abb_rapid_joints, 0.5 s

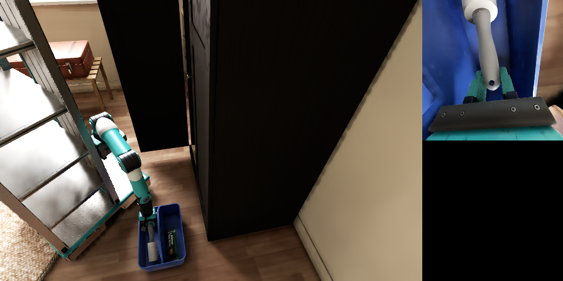R joints 108 85 92 4 -7 -153, 78 -517 106, -12 -12 -98, -71 71 0, 29. Torso joints 211. Camera -285 -1171 1452, 61 38 -69, 54 -84 2
MoveAbsJ [107.8,84.9,91.6,3.9,-6.7,-152.7], vmax, fine, tool0;
g_MoveTo 28.6;
Set_torso [211.3];

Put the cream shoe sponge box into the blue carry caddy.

MoveAbsJ [107.2,94.4,82.6,2.2,-3.2,-152.3], vmax, fine, tool0;
g_MoveTo 19.3;
